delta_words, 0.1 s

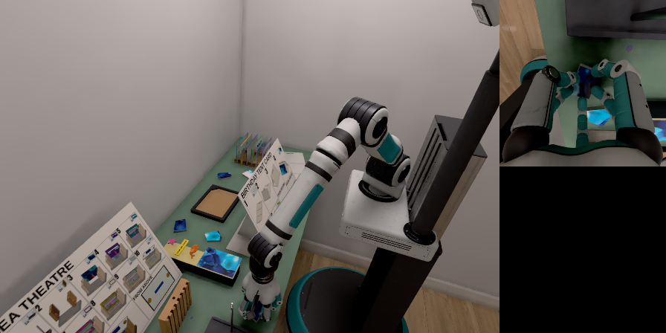R 64 820 497, 0 100 0, -31 0 95, 35, tips 0 -21 145, 33 -11 146, 13 18 146, -20 26 146, -22 -9 145. Base. Camera 841, 2 55 84, 100 -4 0

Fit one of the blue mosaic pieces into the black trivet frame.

R right 1 up 1 tipaway 0 close 15t500505498i491503497m494492496r507491496l508505496 B500500500
